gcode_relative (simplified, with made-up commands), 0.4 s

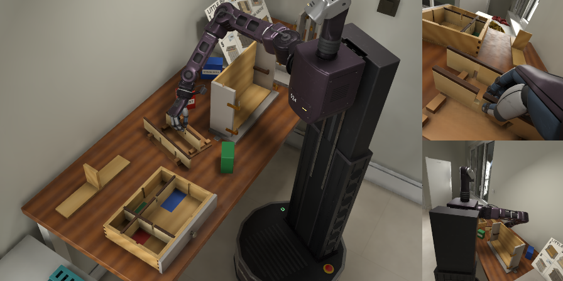R 396 -321 65, -6 38 -92, 97 24 4, 3, tips 13 32 104, 20 48 105, 6 48 105, -8 34 52, -18 34 47. Base. Camera 960 910 1396, -34 -61 -72, -88 47 2

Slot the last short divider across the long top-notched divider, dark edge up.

G91 G1 X3.7 Y0.9 Z66.5 A-0.4 B1.6 C0.5 S0.0
M100 (ring) 0.1 -0.1 -2.0
M100 (little) -0.4 -0.1 -2.2
